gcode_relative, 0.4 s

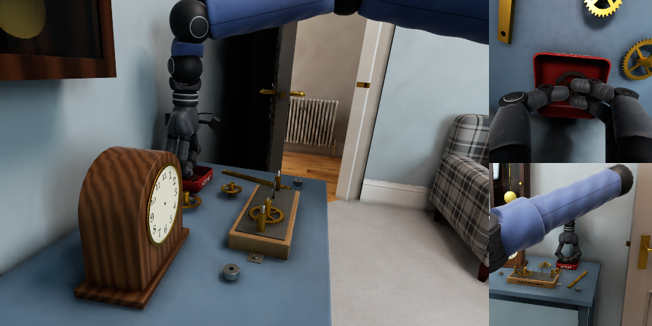R 859 -178 25, 1 0 -100, -21 98 0, 0, tips 0 -14 158, 15 9 159, -15 9 159. Base. Camera 443 401 299, 38 -87 -32, -91 -42 7

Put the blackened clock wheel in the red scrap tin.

G91 G1 X0.7 Y0.0 Z-0.9 A0.0 B0.0 C0.0 S3.3
M100 (thumb) 0.0 -2.3 0.9
M100 (index) 0.0 3.9 0.9
M100 (middle) 0.0 4.2 1.3
